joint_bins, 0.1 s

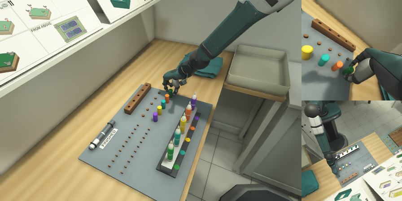R joints 14 55 92 -4 0, 680 -141 844, 0 0 -100, 97 -24 0, 13, tips 16 27 124, 16 67 125, 7 44 74. Torso joints 682. Camera 434 451 1383, 38 -62 -68, -87 -49 -4

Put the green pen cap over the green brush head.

128 128 128 128 128 24 128 128 128 128 127 128 128 128 128 128
